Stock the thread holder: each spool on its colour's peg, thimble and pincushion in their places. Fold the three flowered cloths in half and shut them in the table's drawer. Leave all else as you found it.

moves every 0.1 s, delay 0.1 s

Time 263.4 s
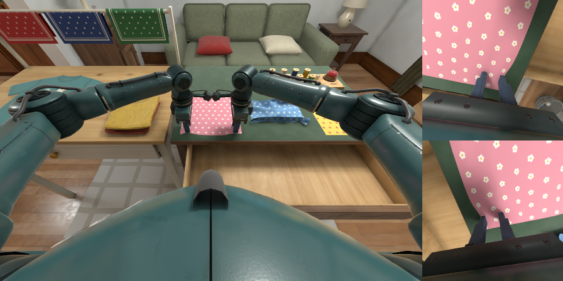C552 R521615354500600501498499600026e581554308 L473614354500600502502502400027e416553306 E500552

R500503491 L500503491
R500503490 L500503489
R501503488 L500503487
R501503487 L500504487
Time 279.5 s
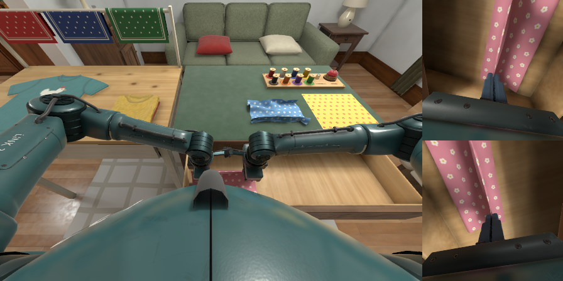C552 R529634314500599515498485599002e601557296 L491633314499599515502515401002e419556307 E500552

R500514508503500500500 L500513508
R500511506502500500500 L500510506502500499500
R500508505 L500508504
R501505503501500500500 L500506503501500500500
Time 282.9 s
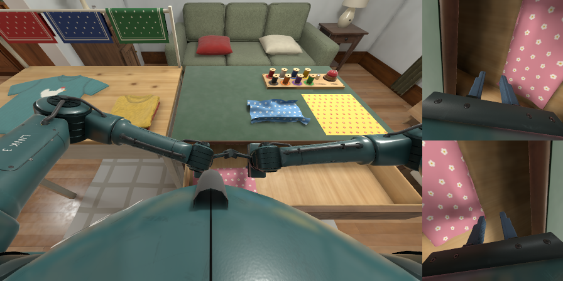C552 R534633326499589546499454589032e605559292 L490630325499589545502545411032e421557307 E500552

R495475482490500500500 L500478483490500501500
R495475481489500500500 L500477482490500500500
R496477482489500499500 L500479484491500500500
R497482486491500499500 L500485488493500500500
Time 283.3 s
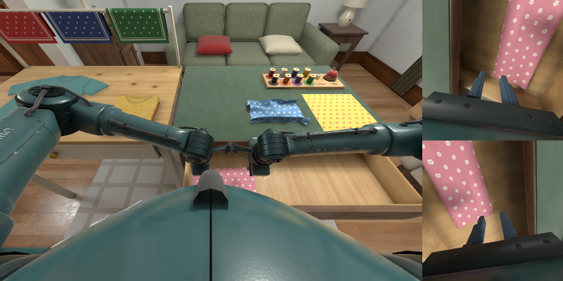C552 R532622318499595532498468595032e606554293 L491620318500595532502532405032e418551307 E500552

R497489490494500500500 L500491492495500500500
R499495495 L500496497
hold
R500500501
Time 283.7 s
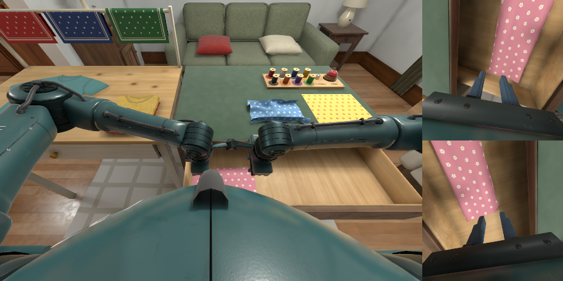C552 R531618315500597525498475597032e606551294 L491617315500597526502526403032e417549307 E500552

hold
L500500500
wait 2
B500498500
B500495500
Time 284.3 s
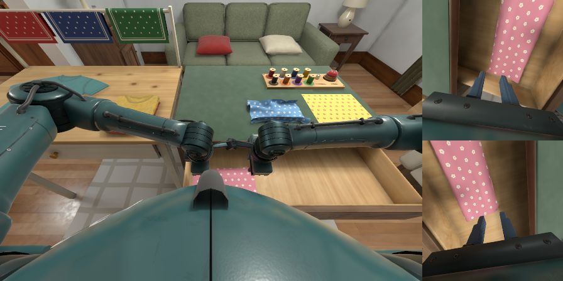C552 R531618315500597525498475597032e606551294 L491617315500597526502526403032e417549307 E500552

B500492500
B500490500
B500488500
B500486500
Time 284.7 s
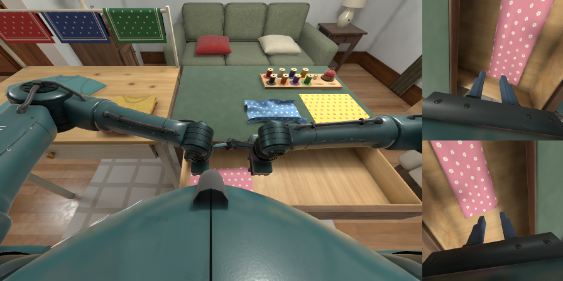C552 R531618315500597525498475597032e605551294 L491617315500597526502526403032e417549307 E500552

B500483499
B500480499
B500478500
B500477500
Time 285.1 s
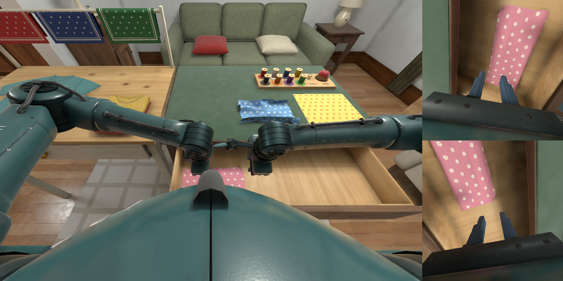C552 R531618315500597525498475597032e605551294 L491617315500597526502526404032e416549307 E500552

B500475500
B500473500
B500470499
B500469499
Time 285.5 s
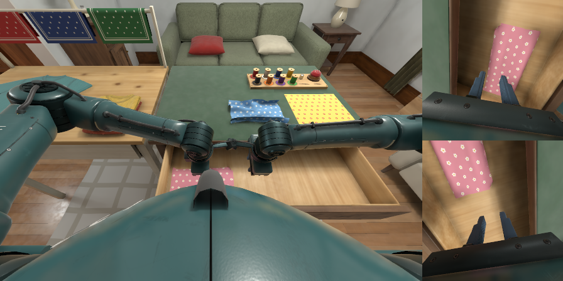C552 R531618315500597525498475597032e604551294 L491617315500597526502526403032e416549307 E500552

B500468500
B500466500
B500464499
B500464499
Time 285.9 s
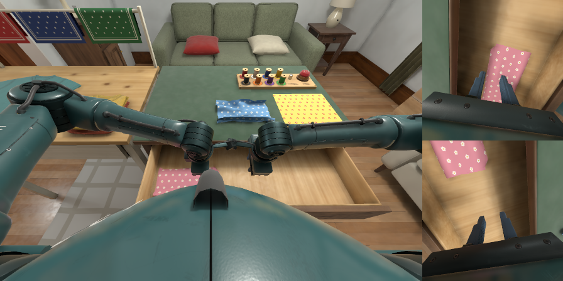C552 R531618315500597525498475597032e604551294 L491617315500597526502526403032e416549307 E500552

B500463500
B500462500
B500462499
B500461499
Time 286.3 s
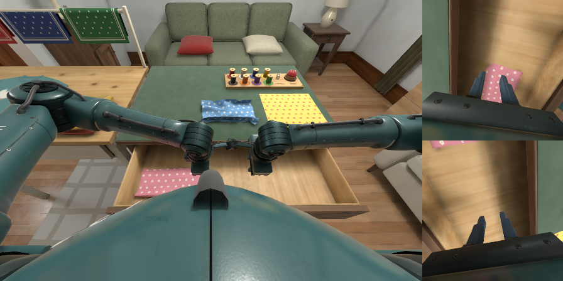C552 R531618315500597525498475597032e606551294 L491617315500597526502526403032e418549307 E500552

B501461499
B501461500
B500460500
B500461499
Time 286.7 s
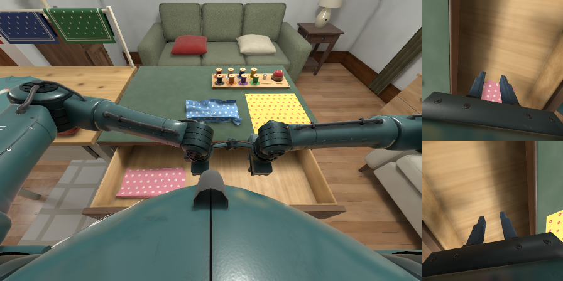C552 R531618315500597525498475597032e604551294 L491617315500597526502526403032e415549307 E500552

B500461499
B500462500
B500462500
B500463499
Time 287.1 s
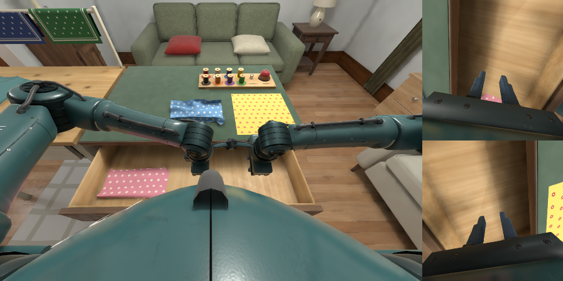C552 R531618315500597525498475597032e606551294 L491617315500597526502526403032e417549307 E500552

B500464499
B500465499
B500466500
B500468500
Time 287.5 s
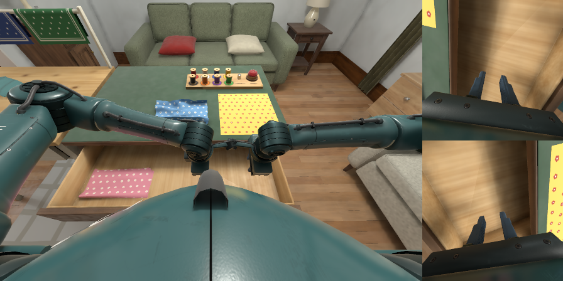C552 R531618315500597525498475597032e604551294 L491617315500597526502526404032e416549307 E500552

B500470500
L500500500499500500500 B500471499
L500500500 B500473499
B500475500
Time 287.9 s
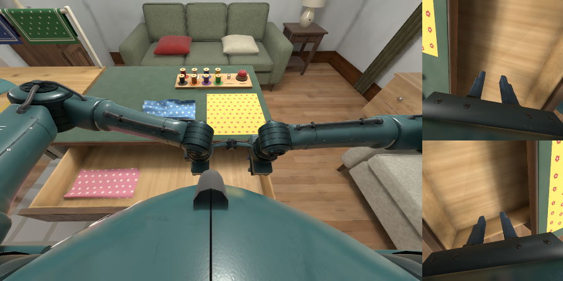C552 R531618315500597525498475597032e604551294 L491617315500597525502525403032e416549307 E500552

B500477500
B500478500
B500481499
B500483500
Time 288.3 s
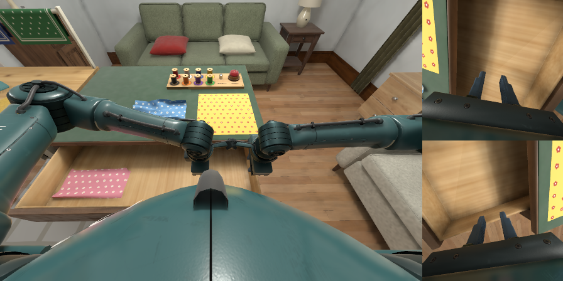C552 R531618315500597525498475597032e605551294 L491617315500597525502525403032e416549307 E500552

B500486500
B500488500
B500490500
B500493500
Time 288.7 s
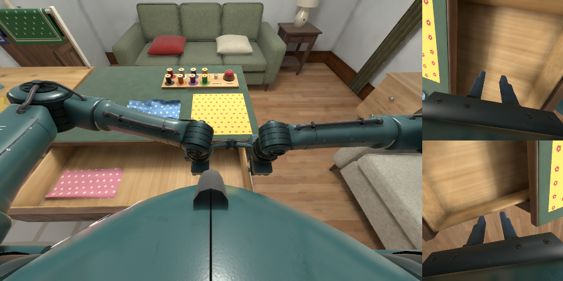C552 R531618315500597525498475597032e605551294 L491617315500597525502525403032e417549307 E500552

B500496500
hold
hold
R498498503499500500507 L499497503499500500508
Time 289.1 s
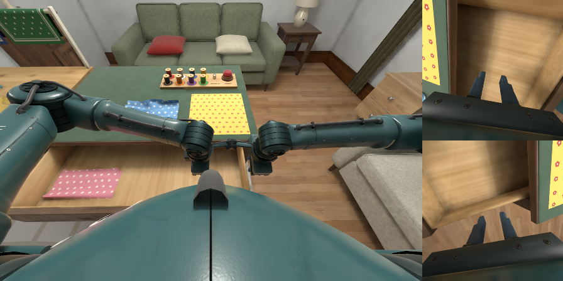C552 R531618315500597525498475597032e606551294 L491617315500597525502525403032e417549307 E500552

R496494507498500500514 L499494507498500500514
R493489512496500500500 L498490513496499500500
R490486517494499500500 L498486518494499500500
R489485523493499500500 L497485525493500500500
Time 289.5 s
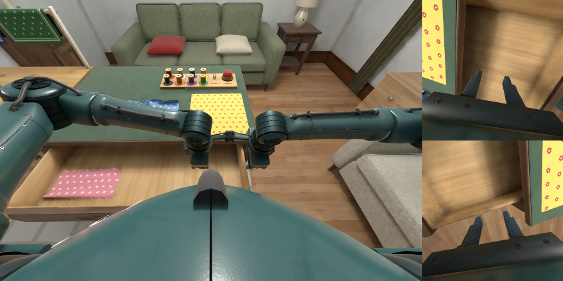C552 R529615319500598521498479598046e604549296 L490613319500598521502521402046e416547307 E500552

R490486529493499501503 L497486529492500500503
R491490532493500501500 L497491532493499500500
R493493534493500500500 L497495534494499500500
R495496536494500500500 L497497535494500500500
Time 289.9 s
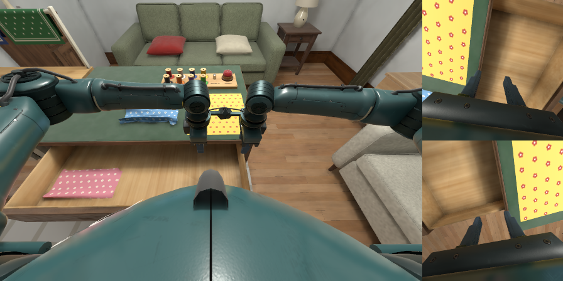C552 R524610332500600510497490599049e597546301 L488608332500600510503510401049e416544308 E500552

R496498536495500500500 L497499535495500500500
R498501534496500500500 L497501533496500500500
R498502531496500500500e481499509 L497503529496500500500
R498505525e484499507 L498506523
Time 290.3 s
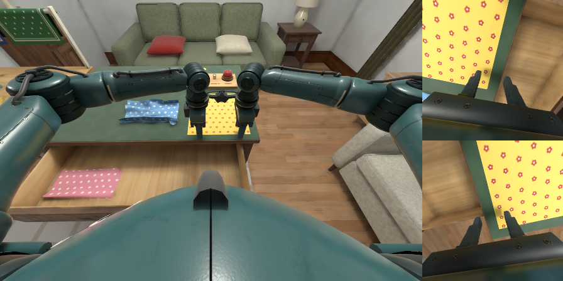C552 R523609347500600501497499600049e589546306 L487608347500600501503501400049e421545309 E500552

R499508519499500500500 L499509518499500500500
R500510513 L500510513
R500509510 L500509509
R500507506 L500506506
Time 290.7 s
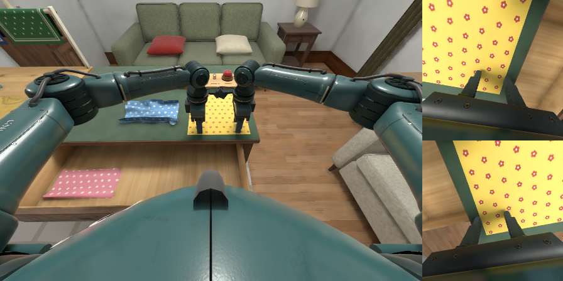C552 R522613354500600499497501600049e582547309 L486612354500600499503499400049e426547310 E500552

R500505503 L500504504
R500502502
hold
hold
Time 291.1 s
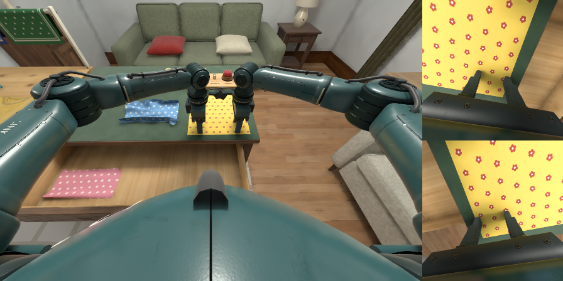C552 R522615356500600499497501600049e581548309 L486613355500600499503499400049e427548310 E500552

R500500500
R500502500 L500502500
R500504500 L500504500
R500504500 L500504500
R500504500 L500505500
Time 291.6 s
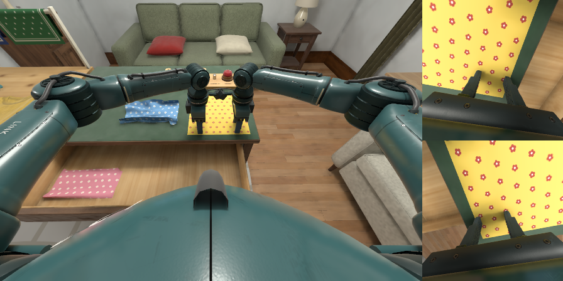C552 R522615356500600499497501600048e581548309 L486614356500600500503500400049e427548311 E500552

R500504498 L500504498
R500504495 L500504496
R500503492 L500503492
R500503488 L500503488
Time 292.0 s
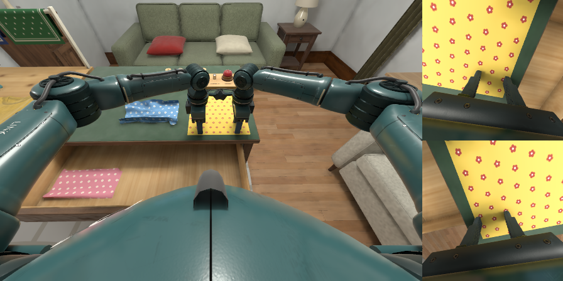C552 R522615355500600500497500600048e581548309 L486614355500600500503500400049e427548310 E500552

R501503487 L500503487
R501503486 L500503486
R501503485 L500503485
R501503484 L499503484
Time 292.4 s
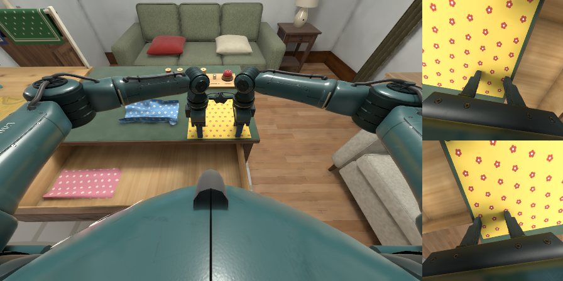C552 R522615350500600500497500600049e584549308 L486614350500600500503500400049e424548310 E500552

R501503485 L500503484
R500503486 L500503486
R500503487 L500503487
R501503488 L500503488
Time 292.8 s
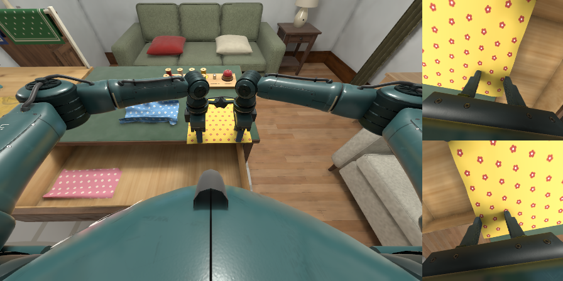C552 R522615345500600500497500600049e587549307 L487614344500600501503501400049e421549309 E500552

R501503491 L500503491
R501503494 L499503494
L499503496
R500503497
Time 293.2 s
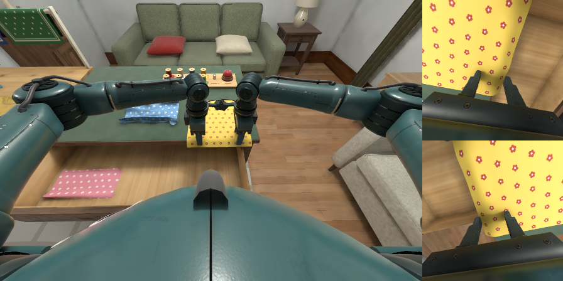C552 R522615342500600501497499600049e589549306 L487614342500600501503501400049e420549308 E500552

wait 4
R500502498 L500502498
R500500498499500500503 L501500498499500500503
R499498497501500500500 L501497497501500500500
R498495497503500500500 L502494497503500500500
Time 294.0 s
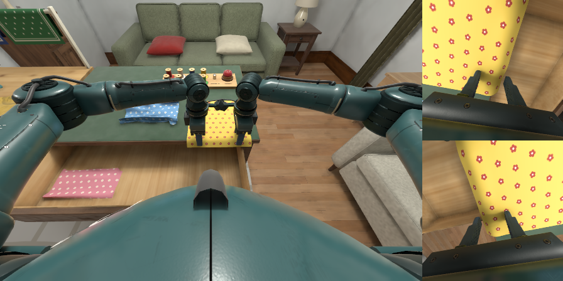C552 R522615341500600500497500600052e589549306 L487614341500600500503500400052e420549308 E500552

R499493495506500500500 L502493496506500500500
R499494494510500500503 L502494494510500500503
R500496492513500500500 L501496492513500500500
R501498490514500500500 L500497491514500501500
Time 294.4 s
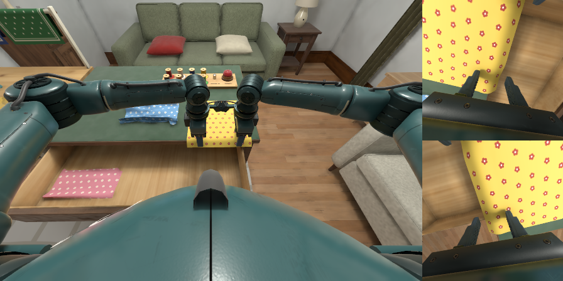C552 R522612339500600510497490599055e591548305 L488611339500599510503510401055e418547308 E500552

R500498490515500500500 L500498490515500501500
R501499490515500500500 L500498490516500500500
R500500492516500500500 L500500491516500500500
R500502494516500500500 L500502494515500500500
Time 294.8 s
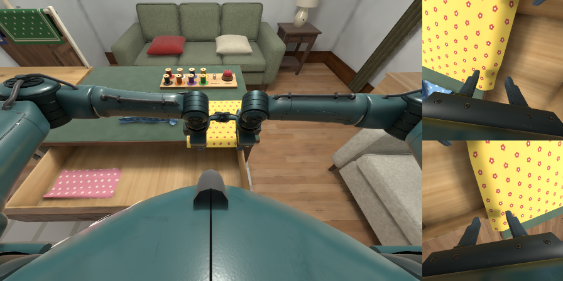C552 R522611335499595532497468595055e596548302 L488610335499594533503533406055e415546307 E500552

R500505496515500500500 L500505496515500500500
R501507499515500500500 L500507498515500500500e505504501
R501508500516500500500 L500509500516501501500e507507501
R501508501516500500500 L500509501516501501500e507512500
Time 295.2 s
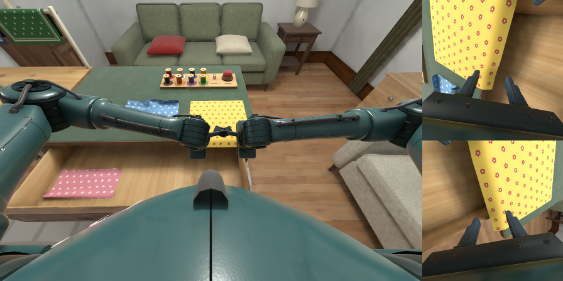C552 R522613333498584554498446584055e598552300 L488612333499584554503554416055e416548307 E500552

R500509501516500499500e495512499 L500509500515500500500e508514501
R500508501515500499500 L500508500515500500500e509513500
R500506500514500500500 L501507499514500500500e509512500
R500506500512500500500 L501506499512500500500
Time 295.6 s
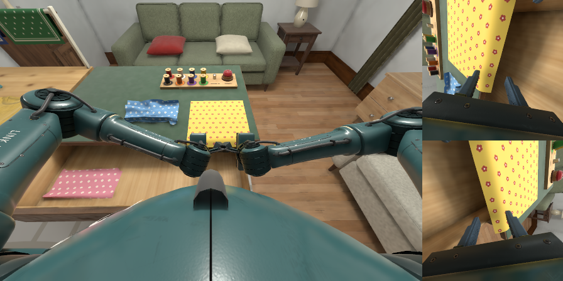C552 R522616333498569572498428569055e596557299 L488615333498569572502572431055e419554307 E500552

R500504500509500500500 L500504500509500500500
R500503500505500500500 L500503500506500500500
R500501500502500500500
hold
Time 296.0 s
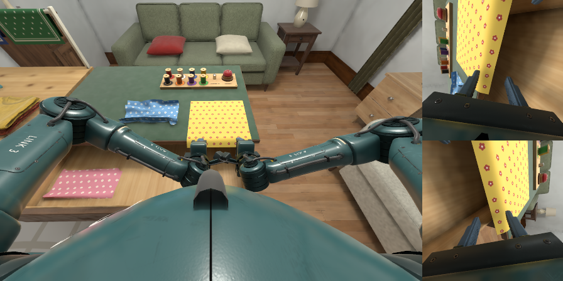C552 R522618333498558581498419558055e595562299 L488617333498558582502582442055e422558307 E500552

hold
R500500503 L499500503
R500500506 L499500506
R500500510 L500500510
